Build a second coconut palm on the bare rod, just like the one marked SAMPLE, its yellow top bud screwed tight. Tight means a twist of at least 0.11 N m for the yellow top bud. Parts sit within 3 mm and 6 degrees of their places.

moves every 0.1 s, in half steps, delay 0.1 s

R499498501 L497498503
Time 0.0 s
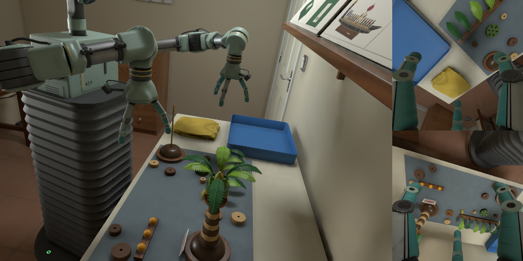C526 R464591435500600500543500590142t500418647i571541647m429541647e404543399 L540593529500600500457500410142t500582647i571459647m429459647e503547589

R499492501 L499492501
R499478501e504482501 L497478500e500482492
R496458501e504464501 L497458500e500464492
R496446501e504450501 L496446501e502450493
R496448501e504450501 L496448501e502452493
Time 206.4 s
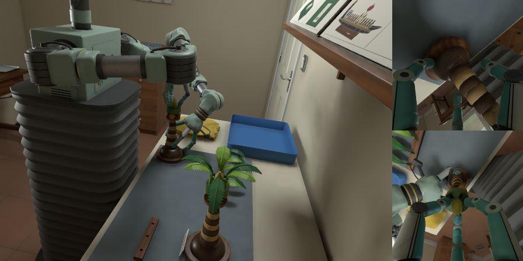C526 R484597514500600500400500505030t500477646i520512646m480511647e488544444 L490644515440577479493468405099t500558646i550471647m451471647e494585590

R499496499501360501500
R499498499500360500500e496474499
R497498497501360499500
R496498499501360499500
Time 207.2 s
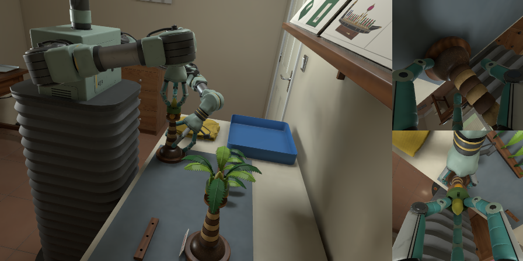C526 R484597514500600499510499400030t500477646i520512646m480511647e486532444 L489644515440577479493468406099t500558646i550471647m451471647e494586590

R497498497500360500500e496484501
R499498499500360500500
R499498499500360500500
R499498499500360500500
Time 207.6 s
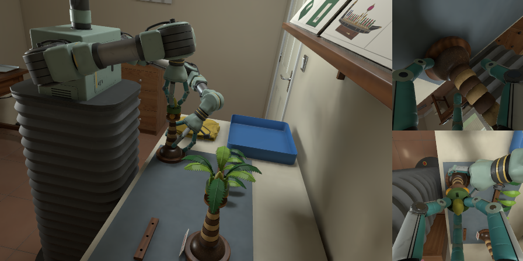C526 R485597514500600499582499443030t500477646i520512646m480511647e485528445 L489644515440577479493468405099t500558646i550471647m451471647e494586590

R496498499500360500500
R496498499500360500500
R497498497500360500500
R499496499500370500500t500504500i496497500m504497500 Li511493498
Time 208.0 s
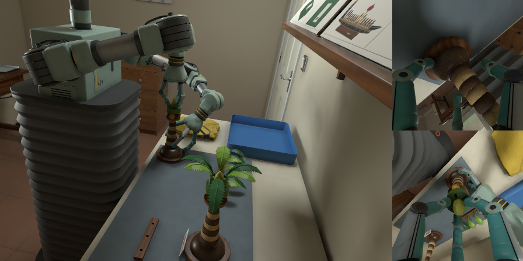C526 R484597514501600500597499525030t500477646i520512646m480511647e483524445 L489644515440577479493468405099t500558646i550471647m451471647e494586590

R499498499500386500500e499498499
R499498499500416500500t500504500m504498500
R499498499500454500500t500501500i498499499m503499499
R499498499500482500500t500503498i495497497m506497497
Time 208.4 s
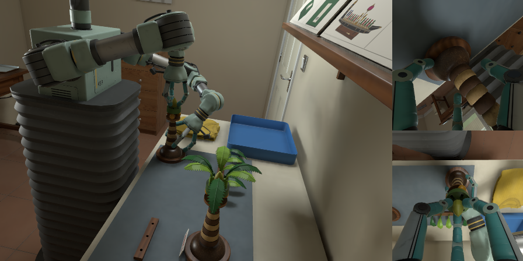C526 R484597514501600500562499578022t500481646i516509647m483509647e483523445 L489644515440577479493468405099t500558646i550471646m451471647e494586590

Li511494499
R496498499t500503499i495497498m505497498
hold
R496496499500518500500
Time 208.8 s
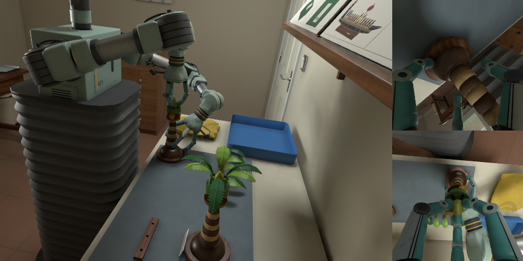C526 R485597514501600500559499581019t500482645i515508645m485509646e483523445 L489644515440577479493468406099t500558646i550471646m451471647e494586590

R497496497500546500500m505497498
R497498497500582500500
R497498497500612500500i496499498 Li511494500
R497498497500630500500i495499498
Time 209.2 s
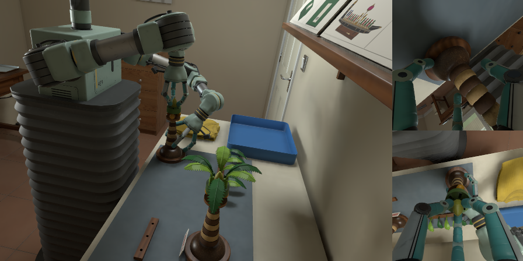C526 R484597514501600500582500558019t500483645i515508646m485510646e483523445 L489644515440577479493468406099t500558646i550471646m451471647e494586590

R497498497500638500500
R497498497500640500500e509524497
R497498497500640500500
R497498497500640500500 Li511493499
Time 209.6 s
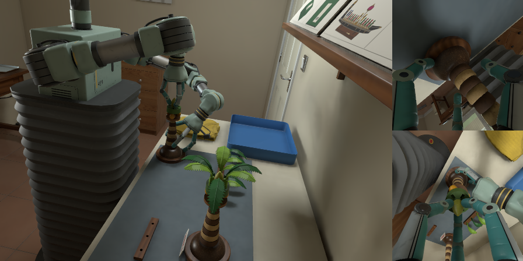C526 R485597514500600499598500478019t500483645i515508646m485509646e484525445 L489644515440577479493468405099t500558646i550471647m451471647e494586590

R497498497500640500500
R497498497501640499500i494500498m504496498
R497498497500640500500
R496498499500640500500e507530496
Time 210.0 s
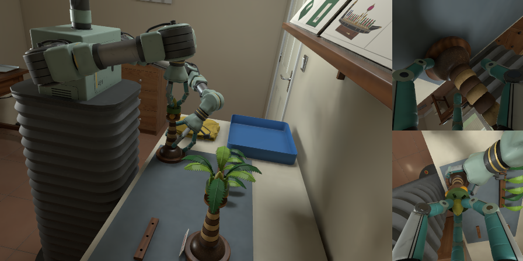C526 R485597514500600499547500412018t500482646i515508646m486509646e485529445 L490644515440577479493468406099t500558646i550471647m451471647e494585590

R496498499500640500500 Li511493498
R499498499500640500500
R499496499500640500500
R497498497500640500500e507534499
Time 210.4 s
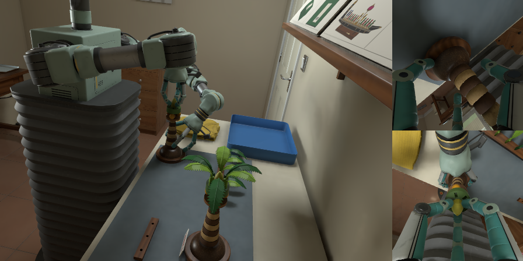C526 R485597514499600500464500407018t500482646i514509646m485509646e486534444 L489644515440577479493468405099t500558646i550471647m451471647e494586590

R496498499499640499500i496498498m503496498
R496498499499640499500
R497498500500640500500
R499498499500642500500e506542500
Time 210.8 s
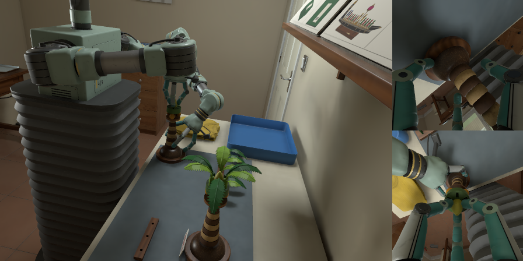C526 R484597514499600500406500467019t500482646i514509645m485508646e487539444 L489644515440577479493468406099t500558646i550471646m451471647e494586590

R499498499500642500500
R497498497500640500500
R497498497500640500500t500503499i497498499
R497498497500640500500
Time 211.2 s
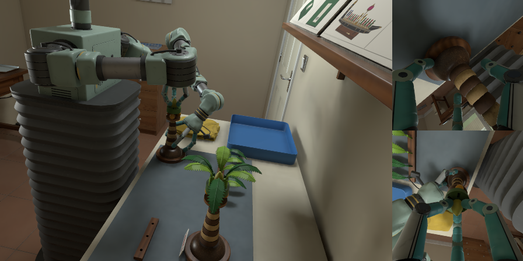C526 R484597514500600501413499550019t500482646i514509645m485508646e488546444 L489644515440577479493468406099t500558646i550471646m451471647e494586590

R499498499500640500500 Li511493499
R497498497500630500500e501542510 Le501502496
R496498499500614500500
R496498499500584500500t500501500i499499500m502498499
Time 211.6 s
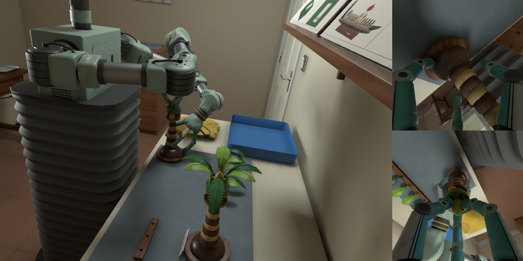C526 R484597514500600501478499598019t500482646i514509646m484509646e488553445 L489644515440577479493468406099t500558646i550471646m451471647e494586590

R497498497500548500500t500499500i500500499m500499500
Rt500498500i501501500m499501500
Rt500497500i503502500m498501500
Rm498501500
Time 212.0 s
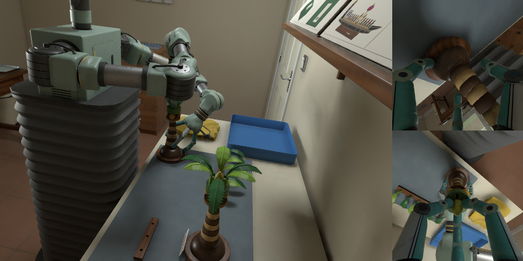C526 R484597514500600501508499600021t500481646i515509646m483510647e488556446 L489644515440577479493468406099t500558646i550471646m451471647e494585590

hold
hold
Rt500499500i502501500m499501500
R497498500500482500500
R497498500500452500500i502501501m499501500
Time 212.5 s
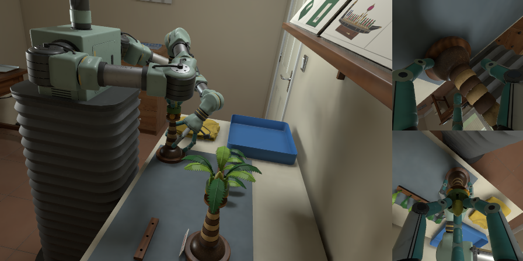C526 R484597514500600500507499600027t500478646i518511646m481511647e488556446 L489644515440577479493468406099t500558646i550471646m451471647e494585590

R499498499500418500500t500499501
R499498499500388500500i501500501
R499498499500370500500t500499500i501500500
R499496499500362500500
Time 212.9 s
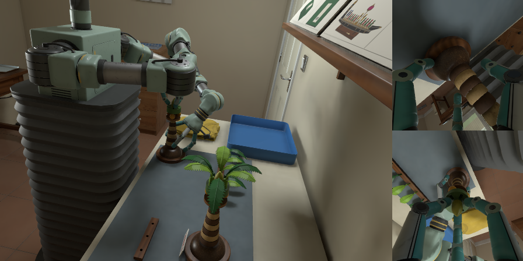C526 R484597514500600500456500590029t500477647i519512647m481512647e488552445 L489644515440577479493468406099t500558646i550471646m451471647e494585590

R499496499500362500500e497464491
R497498497500362500500
R497498497500360500500
R499496499500360500500
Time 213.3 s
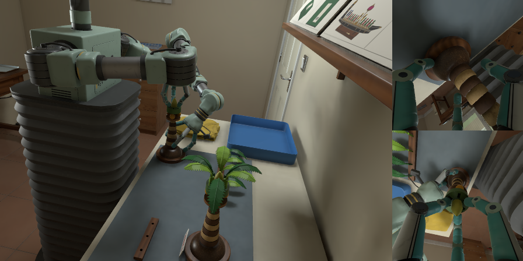C526 R484597514500600500404500527030t500477646i520512647m480512647e488545444 L489644515440577479493468406099t500558646i550471646m451471647e494586590

R499496499500360500500
R497498500501360501500e496472499
R497498500501360501500 Li511493500
R497498497500360500500
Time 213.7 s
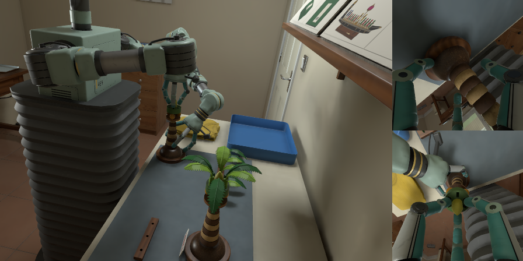C526 R484597514499600500417499444030t500477646i520512647m480512647e487538444 L489644515440577479493468406099t500558646i551471646m451471647e494586590

R497498497500360500500
R497498497500360500500 Li511493499
R499498499500360500500e496480501
R499498499500360500500
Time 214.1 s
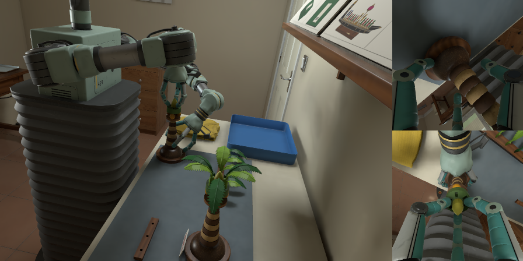C526 R484597514499600499488499401030t500477646i520512647m480512647e486533444 L490644515440577479493468405099t500558646i550471647m451471647e494585590

R499498499501360501500
R497498497501360501500 Li511493498
R499496499500360500500
R497498497500360500500
